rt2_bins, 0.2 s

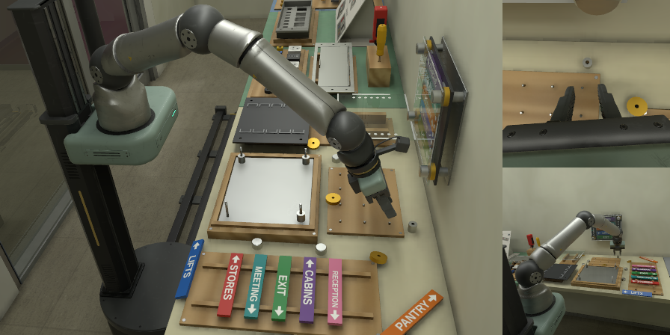R 739 -292 65, 45 6 -89, 12 -99 -1, 34. Base. Camera 605 -1139 786, -15 79 -59, 99 14 -7

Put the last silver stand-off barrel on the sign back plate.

0 140 129 126 127 126 111 177 128 128 128
